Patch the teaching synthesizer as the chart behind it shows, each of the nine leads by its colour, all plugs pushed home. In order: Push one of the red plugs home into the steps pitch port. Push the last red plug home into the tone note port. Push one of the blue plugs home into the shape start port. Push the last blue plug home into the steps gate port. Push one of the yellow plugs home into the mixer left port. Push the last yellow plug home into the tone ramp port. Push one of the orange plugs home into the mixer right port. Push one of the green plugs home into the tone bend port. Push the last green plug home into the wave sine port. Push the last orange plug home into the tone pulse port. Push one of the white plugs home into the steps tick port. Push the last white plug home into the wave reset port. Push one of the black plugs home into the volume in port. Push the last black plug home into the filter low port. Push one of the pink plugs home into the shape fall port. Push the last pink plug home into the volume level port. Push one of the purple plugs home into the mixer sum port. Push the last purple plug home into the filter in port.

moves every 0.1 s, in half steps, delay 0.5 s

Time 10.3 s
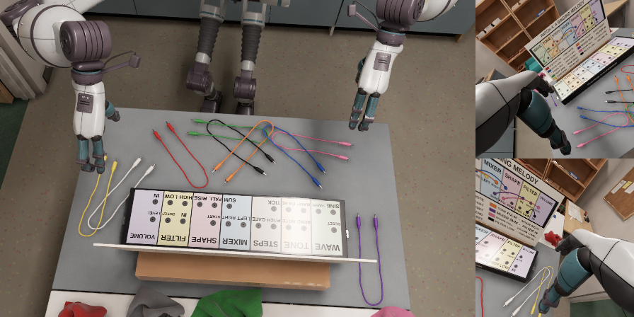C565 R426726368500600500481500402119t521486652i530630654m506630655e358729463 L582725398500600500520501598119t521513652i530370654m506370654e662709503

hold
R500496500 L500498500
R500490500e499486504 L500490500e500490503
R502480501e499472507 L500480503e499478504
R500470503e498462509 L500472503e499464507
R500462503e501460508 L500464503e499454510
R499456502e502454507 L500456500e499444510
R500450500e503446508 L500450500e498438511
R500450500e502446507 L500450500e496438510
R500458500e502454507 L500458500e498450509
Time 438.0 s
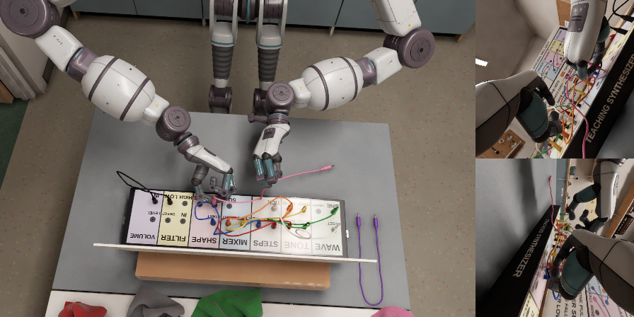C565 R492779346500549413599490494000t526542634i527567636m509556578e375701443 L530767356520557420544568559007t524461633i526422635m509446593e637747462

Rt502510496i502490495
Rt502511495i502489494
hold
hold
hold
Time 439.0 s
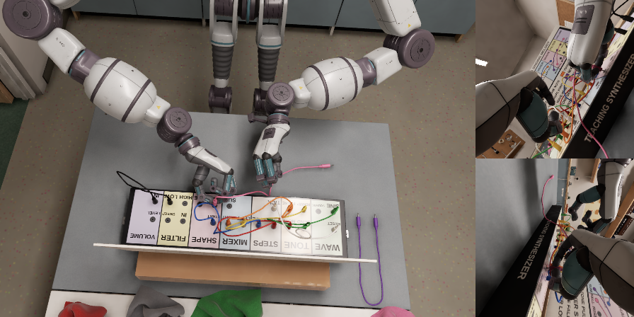C565 R492780346500548412599490495000t524543633i529568636m509556578e376703444 L530768356520557420544567559007t524461633i526422635m509446593e637747462

R493510499t502515493i500485491
R496512499i500485491
R496510499
hold
R498502499
hold
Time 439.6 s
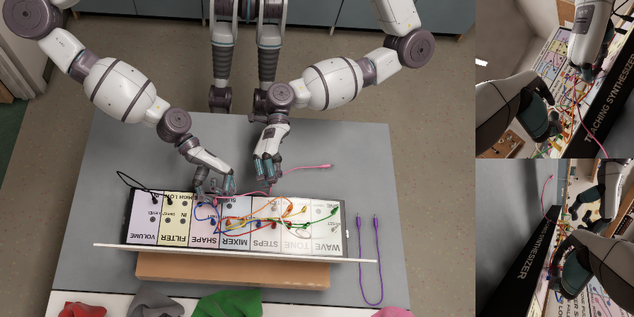C565 R492780346500548412599490495000t523544633i531568637m509556578e376703444 L530768356520557420544568559007t524461633i526422635m509446593e637747462

hold
R497504500
R497506500
R497508500
R497510500
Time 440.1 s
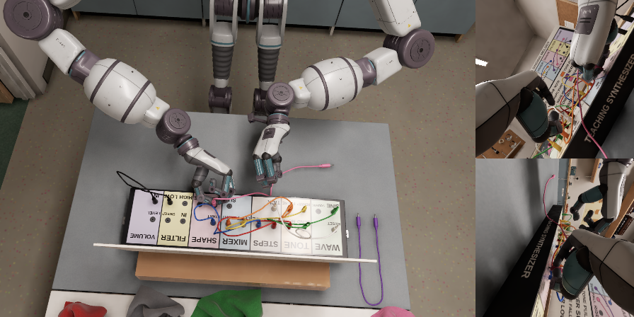C565 R491782346500548412599490494000t522544633i527568637m509556578e376704444 L529768356520557420544568559007t524461633i526422635m509446593e637747462

R497510500
hold
hold
R499504502t504513494i503486491m500499502
R500500500t503506497i501494495m500499506
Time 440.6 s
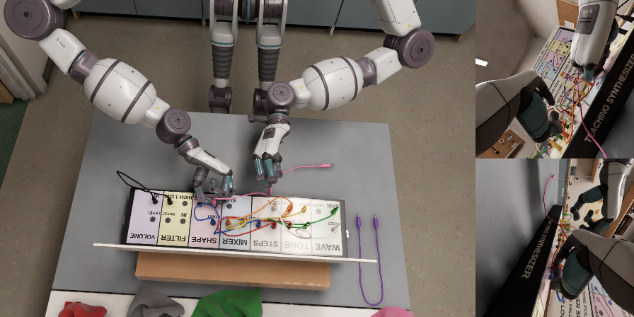C565 R491782346500548412599490494000t522544633i527568637m509556578e376705445 L530768356520557420544568559007t524461633i526422635m509446593e637747462

R500494497t503499499i500504497m500498510
R498486496t502496500i499507498m500500507
R498476493t502496500i499508499m499501508
R500474494i499505501m499500506
R501486496i500501501
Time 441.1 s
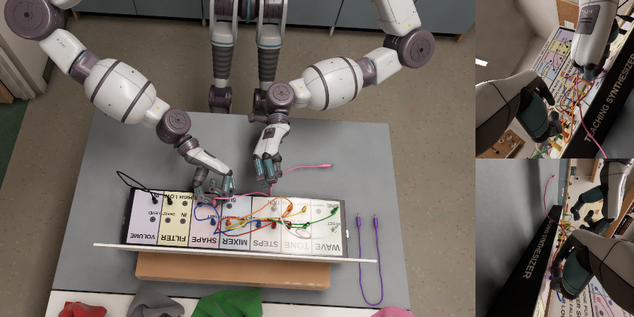C565 R491782347500548412599490494000t522544633i527568637m509556579e376705445 L530768356520557420544567559007t524461633i526422635m509446593e637748462

R500496497
Ri500499500
hold
hold
Rt500504501i501496500
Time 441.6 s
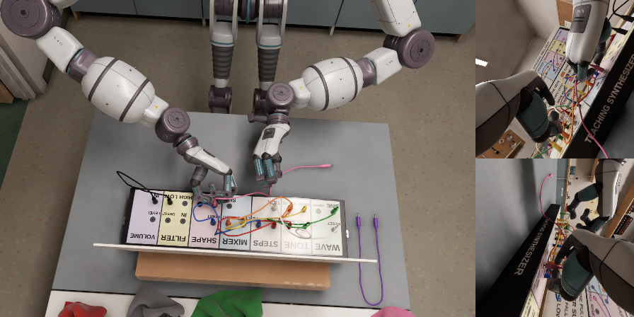C565 R491778345500548412599490494005t524541633i526577635m508555592e375702444 L529767356520557420544568559007t524461633i526422635m509446593e637747462

Rt500505501i501495500
Ri501495500
Rt499504500i500495500
Rt499503500i500495500
Rt500500499i500499499
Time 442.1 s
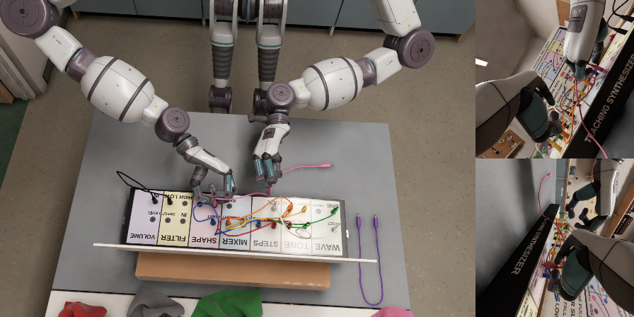C565 R491777345500548412599490494005t525540633i526576636m508554593e375701443 L530767356520557420544568559007t524461633i526422635m509446593e637747462

Rt501508495i501491495m501500498
Rt502515492i503485491m501499496
Rt503520490i504481489
Rt503520489m500500496
Rt504521487i504480487m500500496
